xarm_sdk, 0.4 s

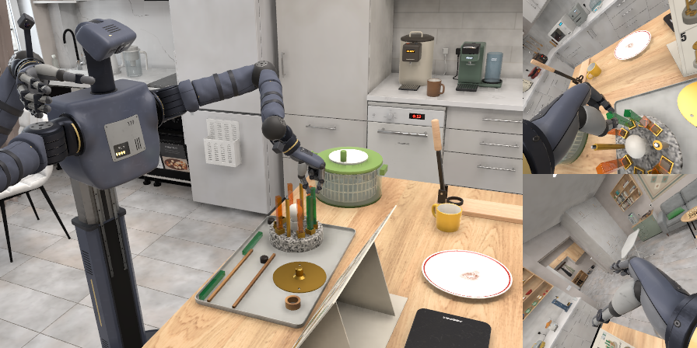R 517 -380 647, 95 29 -13, 30 -95 5, 96, tips 15 -12 123, 21 106 124, 4 106 125, -13 107 122, -28 104 102. L 581 311 177, 4 0 -100, -84 -53 -4, 3, tips 15 -33 124, 16 -58 126, 7 -44 63, -10 -42 56, -22 -42 51. Camera 1409 -892 866, -60 70 -40, 77 63 -6
right.set_servo_cartesian([517.4, -380.1, 646.9, 160.7, -81.9, 36.6])
right.set_gripper_position(850)
right.move_thumb(14.9, -12.0, 123.1)
right.move_index(21.1, 105.6, 124.2)
right.move_middle(3.9, 106.3, 125.3)
right.move_ring(-12.5, 106.7, 121.6)
right.move_little(-28.2, 104.4, 102.2)
left.set_servo_cartesian([580.8, 311.1, 176.6, -177.9, -1.5, -57.7])
left.set_gripper_position(23)
left.move_thumb(14.7, -33.5, 124.4)
left.move_index(15.7, -58.2, 125.8)
left.move_middle(6.9, -44.1, 63.2)
left.move_ring(-10.5, -42.3, 56.5)
left.move_little(-21.8, -41.9, 51.3)

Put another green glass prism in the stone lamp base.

right.set_servo_cartesian([517.3, -380.7, 646.8, 160.8, -81.9, 36.6])
left.set_servo_cartesian([580.4, 310.3, 164.4, -177.9, -1.5, -57.8])
left.set_gripper_position(0)
left.move_thumb(16.0, -46.8, 120.4)
left.move_index(17.6, -44.6, 121.0)
left.move_middle(6.8, -44.0, 63.8)
left.move_ring(-10.2, -42.5, 56.7)
left.move_little(-21.3, -41.8, 51.6)
